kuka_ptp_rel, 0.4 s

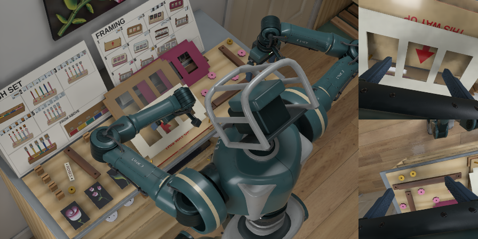R joints 70 87 -54 129 -80 104 -138, 310 -357 175, 0 0 -100, -1 100 0, 110. L joints 89 13 -97 109 -115 87 -82, 421 -17 73, 37 0 -93, 0 100 0, 110. Torso joints 384. Base. Camera -326 666 1588, 39 -39 -83, -67 -74 3

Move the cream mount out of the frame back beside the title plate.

L: PTP_REL {A1 -0.87, A2 0.10, A3 -0.91, A4 -0.64, A5 -1.15, A6 -1.04, A7 -0.23}
